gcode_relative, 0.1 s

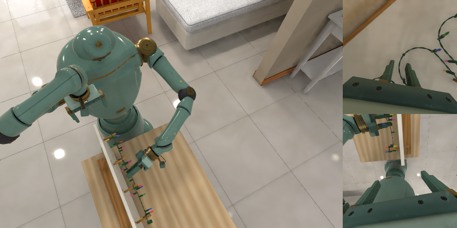R 316 -146 443, 0 0 -100, 0 -100 0, 110. L 538 -143 192, 5 -94 -34, 59 -25 77, 30. Camera 846 -149 1220, -39 29 -88, 57 82 2

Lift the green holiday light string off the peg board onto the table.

T2 G91 G1 X0.4 Y-1.6 Z0.3
